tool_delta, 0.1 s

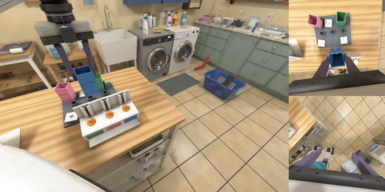R 348 145 84, 0 100 0, 92 0 -39, 128. L -221 222 356, -1 100 -1, 84 1 54, 55. Head 23 43. Camera 468, 0 68 73, 100 0 0

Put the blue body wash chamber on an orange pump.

R500500500500500500500 L466535484500500503489 E500500
